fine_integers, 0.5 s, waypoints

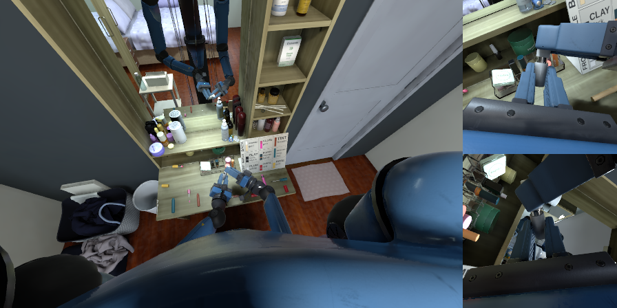R 455 -66 169, 71 71 0, -46 45 77, 19. L 428 -33 141, 91 -26 -33, -38 -84 -38, 18. Base. Camera 98 -13 893, 52 -10 -85, -19 -98 0
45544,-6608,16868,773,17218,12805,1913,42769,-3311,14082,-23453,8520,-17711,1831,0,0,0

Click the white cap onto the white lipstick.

44330,-5332,15402,697,17352,12850,13,42787,-3268,14093,-23360,8609,-17883,13,-18,-16,0
